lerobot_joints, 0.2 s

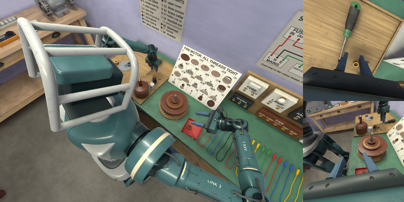R joints 73 75 -90 101 -34 69 -96, 374 -230 211, -17 85 -50, 98 20 0, 55. L joints 91 32 -123 66 -82 53 44, 596 270 71, 17 3 -99, 17 -99 0, 34. Torso joints 452. Base. Camera -10 -288 928, 36 37 -85, 68 -74 -3
{"right_j1.pos": 72.6, "right_j2.pos": 74.9, "right_j3.pos": -89.9, "right_j4.pos": 101.4, "right_j5.pos": -34.4, "right_j6.pos": 68.7, "right_j7.pos": -95.8, "right_grip.pos": 50, "left_j1.pos": 90.6, "left_j2.pos": 31.6, "left_j3.pos": -123.4, "left_j4.pos": 65.5, "left_j5.pos": -82.0, "left_j6.pos": 53.1, "left_j7.pos": 43.7, "left_grip.pos": 31, "t1.pos": 452.4, "forward.pos": 0.0, "left.pos": 0.0, "turn_left.pos": 0.0}

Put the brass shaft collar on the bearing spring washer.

{"right_j1.pos": 72.6, "right_j2.pos": 74.9, "right_j3.pos": -89.9, "right_j4.pos": 101.5, "right_j5.pos": -34.5, "right_j6.pos": 68.7, "right_j7.pos": -95.8, "right_grip.pos": 50, "left_j1.pos": 90.5, "left_j2.pos": 30.9, "left_j3.pos": -122.4, "left_j4.pos": 67.2, "left_j5.pos": -78.0, "left_j6.pos": 58.8, "left_j7.pos": 45.5, "left_grip.pos": 31, "t1.pos": 452.3, "forward.pos": 0.0, "left.pos": 0.0, "turn_left.pos": 0.0}
